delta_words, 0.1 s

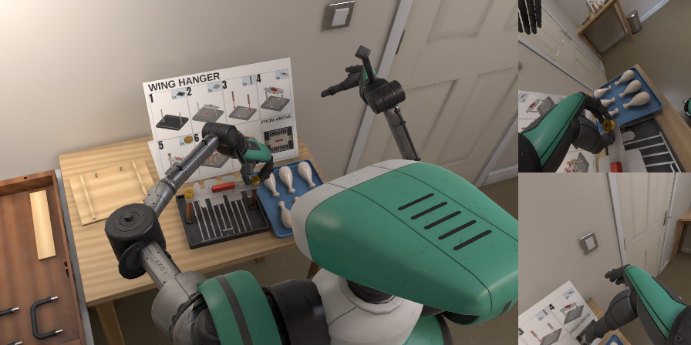R 265 827 1020, -61 64 47, 62 0 79, 96, tips 15 -12 123, 21 106 124, 4 106 125, -13 107 122, -28 104 102. L 72 1037 870, -2 100 0, -86 -1 -50, 23, tips 16 -27 125, 24 -65 125, 6 -65 125, -10 -42 56, -22 -42 51. Base. Camera 1166, 6 76 65, 100 -8 0

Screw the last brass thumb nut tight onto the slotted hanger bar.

R right 1i500500500r500500500 L right 1 near 2 ccw 24 tipright 1 open 1t501501499i500500500m500499500r500500500l500500500 B500500500
